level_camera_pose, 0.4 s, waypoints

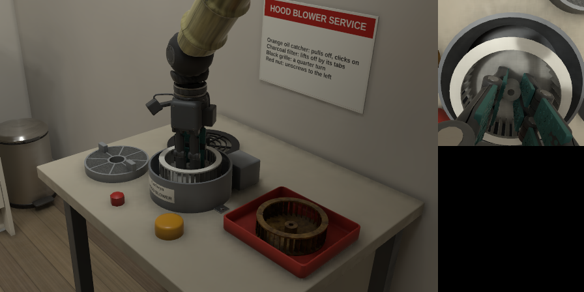R -48 467 876, 0 100 0, 26 0 97, 19. Camera 532, 1 44 90, 100 -2 0
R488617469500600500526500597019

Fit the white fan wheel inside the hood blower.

R488618469500600500526500597009
